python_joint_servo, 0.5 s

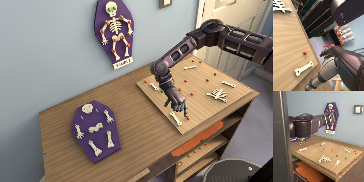R joints 99 50 -113 91 136 -79 -121, 437 -173 76, 12 19 -98, -83 56 0, 60, tips 12 -10 103, 13 89 104, 5 37 62, -8 34 55, -18 32 50. Torso joints 604. Base. Camera 486 276 640, 17 -70 -69, -99 -11 -13
arm.servo_j([1.735, 0.878, -1.967, 1.585, 2.370, -1.374, -2.115])
arm.gripper.move(0.060)
arm.move_thumb(0.012, -0.010, 0.103)
arm.move_index(0.013, 0.089, 0.104)
arm.move_middle(0.005, 0.037, 0.062)
arm.move_ring(-0.008, 0.034, 0.055)
arm.move_little(-0.018, 0.032, 0.050)
torso.move(0.604)
base.move(0.000, 0.000, 0.000)

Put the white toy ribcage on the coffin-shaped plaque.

arm.servo_j([1.735, 0.874, -1.967, 1.583, 2.370, -1.373, -2.113])
arm.move_thumb(0.012, -0.010, 0.104)
base.move(-0.118, -0.084, 0.000)
